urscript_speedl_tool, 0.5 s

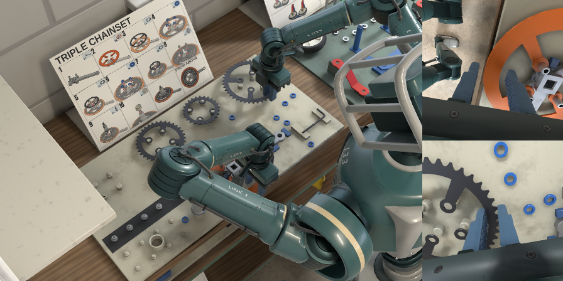R 118 1293 1092, 0 100 0, 64 0 -77, 16. L 63 1304 790, -1 100 0, -64 -1 76, 38. Base. Camera 1347, -3 81 58, 100 4 0

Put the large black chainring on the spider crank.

speedl(in_tool([-0.024, 0.020, -0.006, 0.00, 0.00, 0.00]), a=5) # right
rq_move(254) # right
speedl(in_tool([0.000, 0.001, -0.006, 0.00, 0.00, 0.00]), a=5) # left
rq_move(186) # left
set_base([0.000, 0.000, 0.000])
